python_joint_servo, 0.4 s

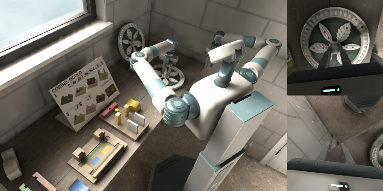R joints 106 78 -110 114 -89 84 -127, 485 -483 87, 0 0 -100, 30 96 0, 41. L joints 88 -4 -93 74 89 -86 -162, 599 -149 57, 0 0 -100, -86 -50 0, 32. Torso joints 691. Base. Camera -373 756 1116, 57 -42 -71, -53 -84 7
right.servo_j([1.850, 1.356, -1.919, 1.996, -1.551, 1.473, -2.213])
right.gripper.move(0.041)
left.servo_j([1.537, -0.071, -1.630, 1.293, 1.552, -1.503, -2.820])
left.gripper.move(0.032)
torso.move(0.691)
base.move(0.000, 0.000, 0.000)

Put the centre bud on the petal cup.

left.servo_j([1.536, -0.072, -1.630, 1.293, 1.551, -1.504, -2.899])
left.gripper.move(0.000)
